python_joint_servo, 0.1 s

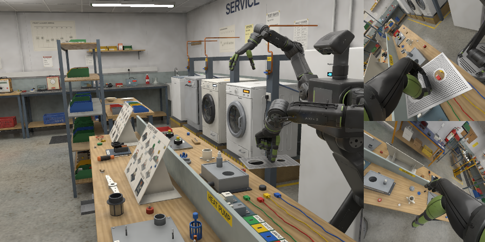R joints 6 131 31 102 -58 77 -151, 381 -310 536, 0 0 -100, 100 0 0, 96, tips 15 -12 123, 21 106 124, 4 106 125, -13 107 122, -28 104 102. L joints 90 66 -88 102 121 -71 -58, 426 241 216, 0 1 -100, -1 100 1, 22, tips 15 -21 124, 15 -70 125, 6 -45 63, -10 -42 56, -22 -41 51. Torso joints 466. Base. Camera 851 1356 600, -8 -98 -20, -100 8 -3
right.servo_j([0.101, 2.280, 0.539, 1.773, -1.004, 1.347, -2.627])
right.gripper.move(0.096)
right.move_thumb(0.015, -0.012, 0.123)
right.move_index(0.021, 0.106, 0.124)
right.move_middle(0.004, 0.106, 0.125)
right.move_ring(-0.013, 0.107, 0.122)
right.move_little(-0.028, 0.104, 0.102)
left.servo_j([1.571, 1.144, -1.540, 1.773, 2.104, -1.232, -1.017])
left.gripper.move(0.022)
left.move_thumb(0.015, -0.021, 0.124)
left.move_index(0.015, -0.070, 0.125)
left.move_middle(0.006, -0.045, 0.063)
left.move_ring(-0.010, -0.042, 0.056)
left.move_little(-0.022, -0.041, 0.051)
torso.move(0.466)
base.move(0.000, 0.000, 0.000)

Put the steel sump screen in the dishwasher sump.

right.servo_j([0.102, 2.280, 0.540, 1.770, -1.002, 1.349, -2.629])
left.servo_j([1.634, 1.051, -1.618, 1.871, 1.887, -0.989, -0.515])
left.gripper.move(0.007)
left.move_thumb(0.016, -0.038, 0.120)
left.move_index(0.017, -0.052, 0.120)
left.move_ring(-0.011, -0.042, 0.057)
left.move_little(-0.021, -0.041, 0.051)
torso.move(0.465)
